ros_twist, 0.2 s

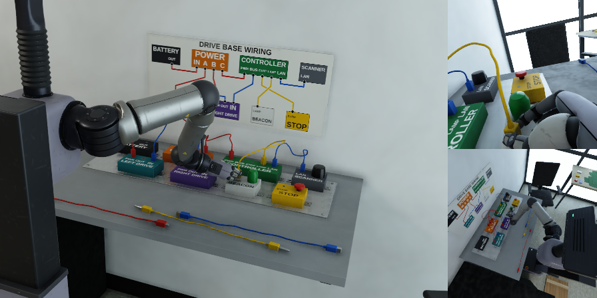R 532 -364 60, 81 -33 -49, -38 -93 0, 1, tips 15 31 104, 14 52 105, 6 38 53, -8 36 47. Base. Camera -854 -759 735, 88 28 -38, 33 -94 5

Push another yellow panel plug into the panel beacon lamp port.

twist: {linear: {x: 0.000, y: 0.002, z: -0.010}, angular: {x: 0.00, y: 0.00, z: 0.00}}
gripper: {position: 0.000}
thumb: {thumb_x: 0.000, thumb_y: 0.000, thumb_z: 0.000}
index: {index_x: 0.000, index_y: 0.000, index_z: 0.000}
middle: {middle_x: 0.000, middle_y: 0.000, middle_z: 0.000}
ring: {ring_x: 0.000, ring_y: 0.000, ring_z: 0.000}
cmd_vel: {linear: {x: 0.000, y: 0.000}, angular: {z: 0.00}}
